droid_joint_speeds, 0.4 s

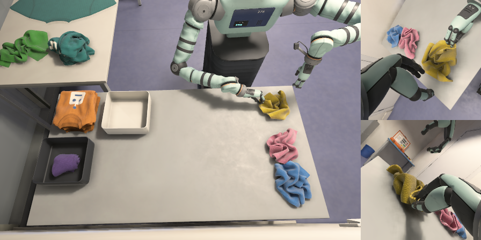R joints 36 31 -44 111 65 -38 -7, 445 51 794, 20 52 -83, 30 77 56, 0, tips 13 30 105, 18 45 106, 4 42 105. L joints 78 78 -56 135 108 -97 91, 408 191 922, -30 8 -95, -92 25 31, 39, tips 12 -14 104, 18 -65 105, 3 -65 105. Torso joints 176. Base. Camera 995 -359 1797, -42 -1 -91, 5 100 -3

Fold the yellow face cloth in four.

[0.07, -0.02, 0.16, 0.30, -0.24, -0.61, 0.74, 1.00, 0.004, 0.041, -0.016, -0.002, -0.023, -0.010, 0.001, -0.013, -0.007, 0.00, 0.00, 0.00, 0.00, 0.00, 0.00, 0.00, 0.52, 0.000, 0.000, 0.000, 0.000, 0.000, 0.000, 0.000, 0.000, 0.000, 0.000, 0.000, 0.000, 0.000]
